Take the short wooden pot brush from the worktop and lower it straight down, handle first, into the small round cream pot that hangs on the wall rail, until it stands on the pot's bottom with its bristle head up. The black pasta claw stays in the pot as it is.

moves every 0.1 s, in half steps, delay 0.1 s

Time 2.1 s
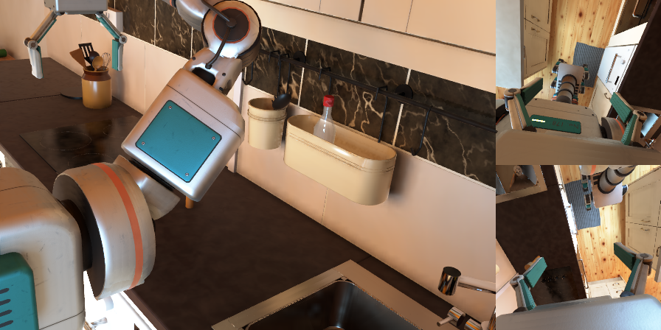C524 R425569497500600500423500437144e497540472 L364582447500600500577500564144e311541387

hold
R504506507499496496500
R510516520499492490495
R517532539499486482500
R524546556498478471500
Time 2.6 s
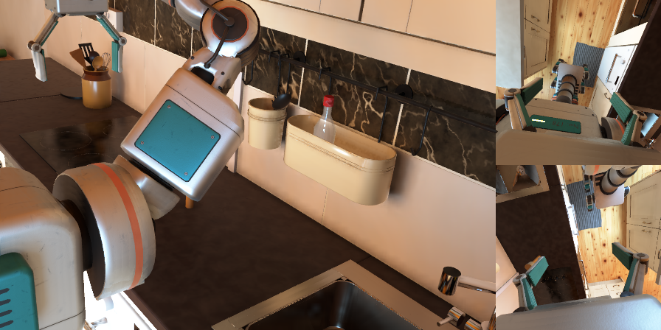C524 R426571499504600500425503434139e496539472 L364582447500600500577500564144e311541387

R531558568499472465500
R536562577498468461495
R537564579499468461500
R537564581499468459497
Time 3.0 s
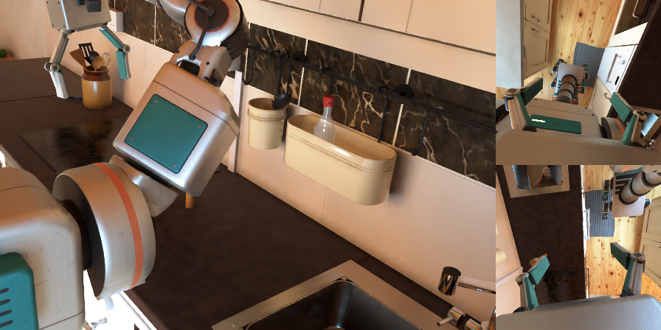C524 R431580510523597500438515423134e489536472 L364582447500600500577500564144e311541387

R537564581499468459500
R537564581499468459497e452500530
R537564579499468461500e457510539
R537564581499466461497e466522549
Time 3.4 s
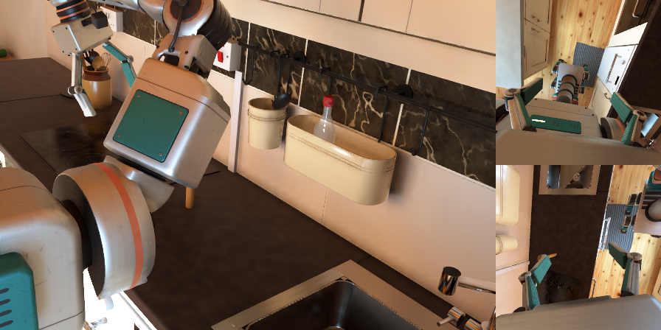C524 R437590523543590505457525414128e481536476 L364582447500600500577500564144e311541387

R535564582499466461500e466524551
R535564582499466461497e466526551
R533564582499468459500e466526549
R535564582499468459497e471534552
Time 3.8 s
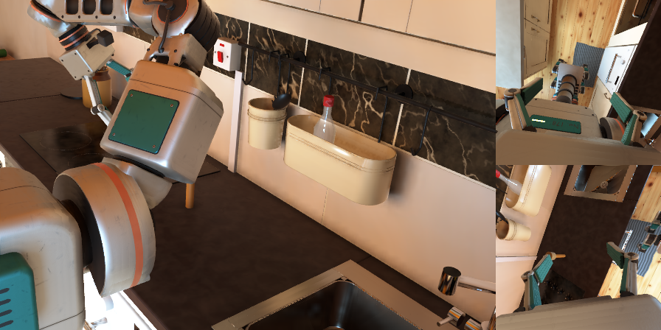C524 R443600536560579513479532407122e476539484 L364582447500600500577500564144e311541387

R535564582499468459500e473538551
R535562582499466461497
R533562582499466461500
R533562580499466461497
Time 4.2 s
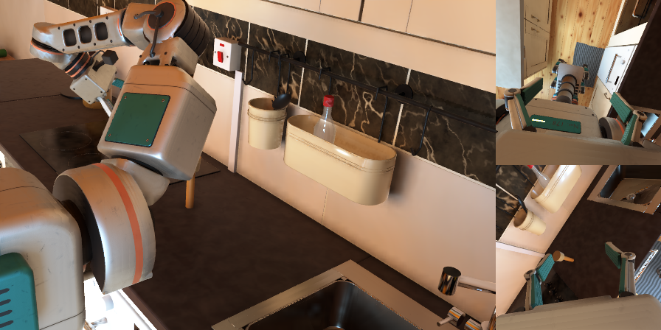C524 R448610549572565524503533406116e471545492 L364582447500600500577500564144e311541387

R533564580498466461500
R533564580498466461497
R533564582498466461500
R533562582499466461500
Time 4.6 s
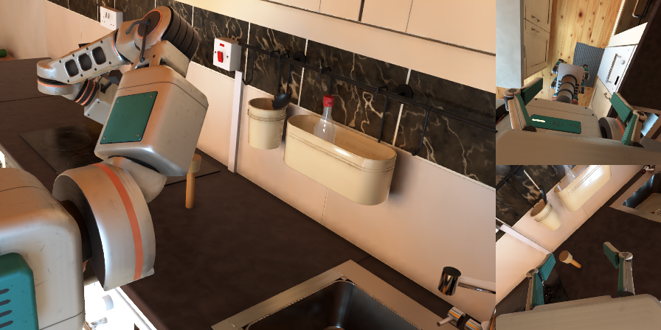C524 R453620562579549537526528408110e466550498 L364582447500600500577500564144e311541387

R531562583499466461500
R531562581499466461495
R531564581499466461500e476552540
R531564581499466461497e478554539
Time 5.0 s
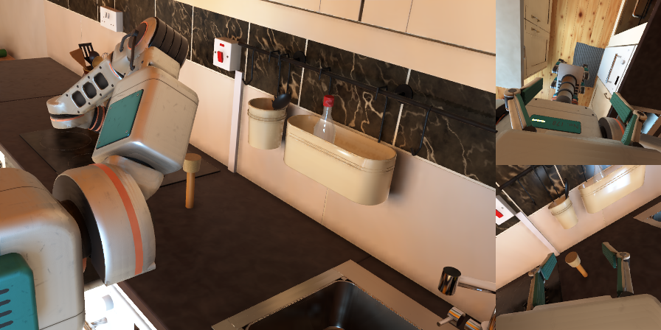C524 R458630574580531551547519414105e461557504 L364582447500600500577500564144e311541387

R531564583498466461500e480558539
R533564582497468459500e479560537
R529558573498470463500
R523548562500474469500
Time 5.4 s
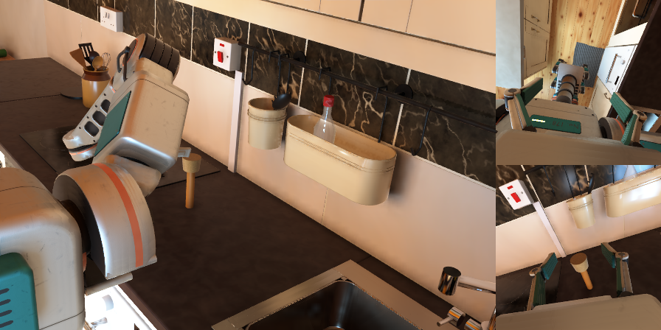C524 R463640587575515564564506423102e457566510 L364582447500600500577500564144e311541387

R516534543500480479500
hold
hold
hold
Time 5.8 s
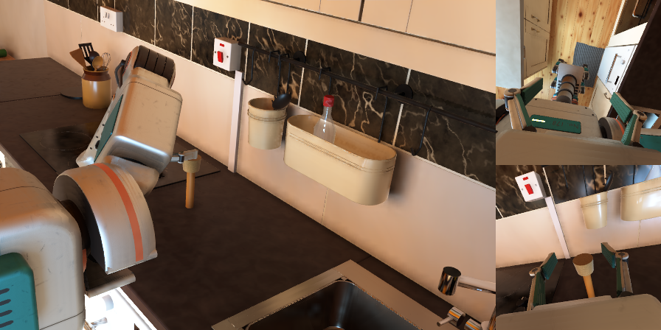C524 R465644592571508570570500429102e455571512 L364582447500600500577500564144e311541387

hold
R508510506
R515522510500500500490
R526540518
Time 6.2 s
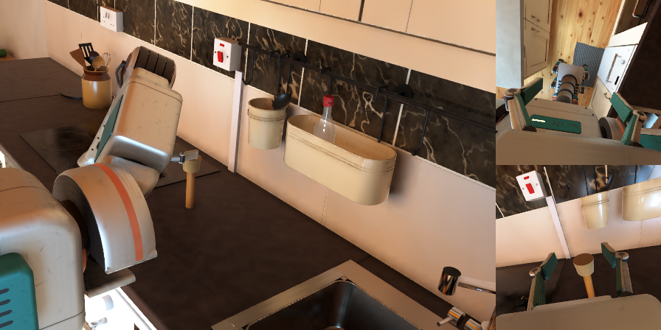C524 R466645593570508570571500429102e456572512 L364582447500600500577500564144e311541387

R534552524498498501478
R534558526
R532554524498498501496
R524544518500498500500
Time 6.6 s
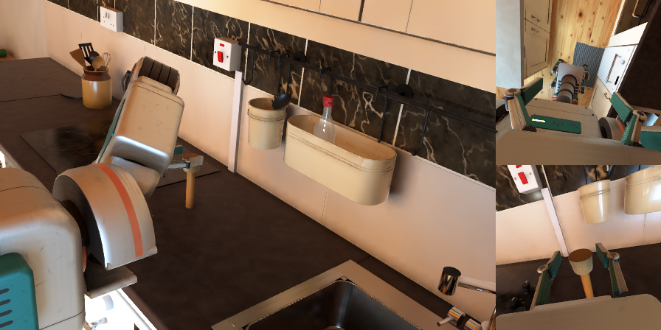C524 R470653596570509571571500430076e458577515 L364582447500600500577500564144e311541387

R516532514
hold
hold
hold
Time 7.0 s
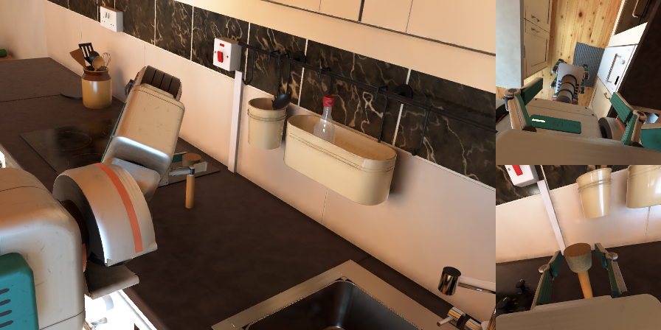C524 R473657599570509571571500430076e459582516 L364582447500600500577500564144e311541387

R500502500500500500460
R500502500500500500460
R500502500500500500460
R500500500500500500460
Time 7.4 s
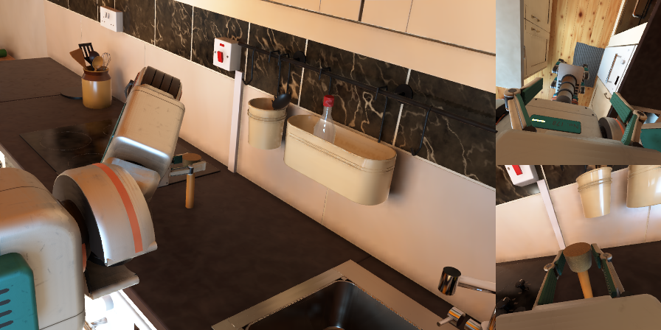C524 R473658599570509571571500430052e459582516 L364582447500600500577500564144e311541387

R500500500500500500490
R500500500500500500490
R500500500500500500490
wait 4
R500486500e496484495
R499468498
R500436500501500502500
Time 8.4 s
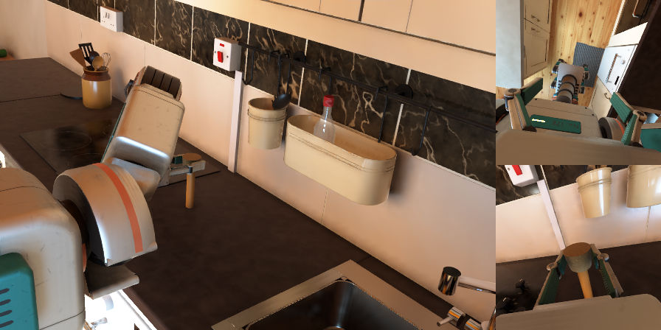C524 R473656599570509571572500430051e458581516 L364582447500600500577500564144e311541387

R504408499
R511386501
R517374501501502498500
R524370504
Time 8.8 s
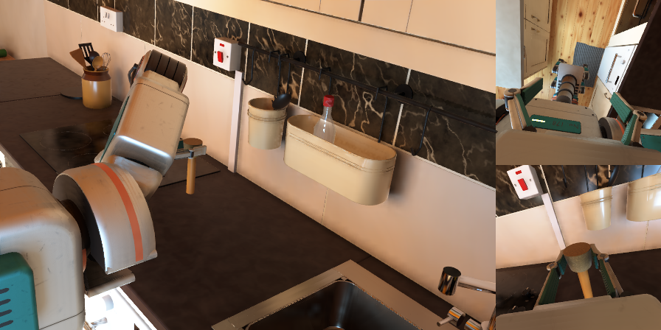C524 R474641599569509571572500430051e463569511 L364582447500600500577500564144e311541387

R531368506503500495500
R537370506505500496500
R543372507505500496500
R548374507505502496500
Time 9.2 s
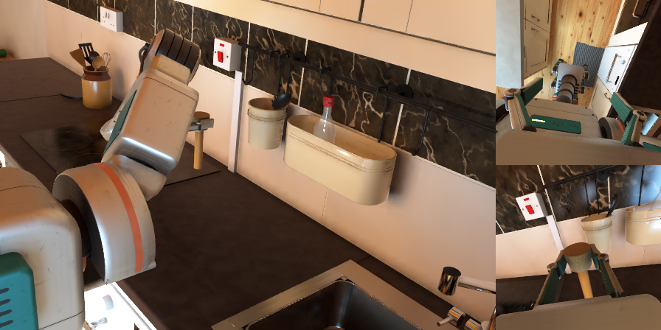C524 R479620600570507572572500430051e470558503 L364582447500600500577500564144e311541387

R550374507
R552374508503500495500
R554374508503500495500
R561378510505500495500
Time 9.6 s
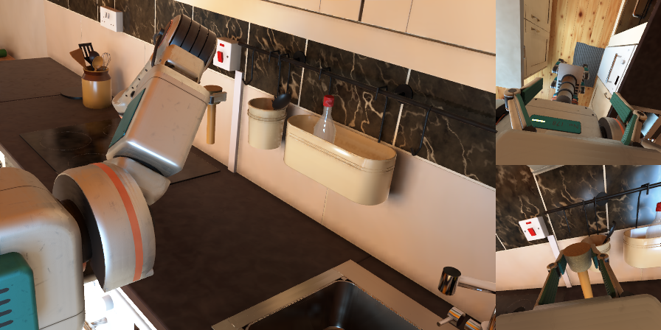C524 R487601601570505571572500430051e478550495 L364582447500600500577500564144e311541387

R566382513
R573392515505500496500
R575402516
R566426515503500497500
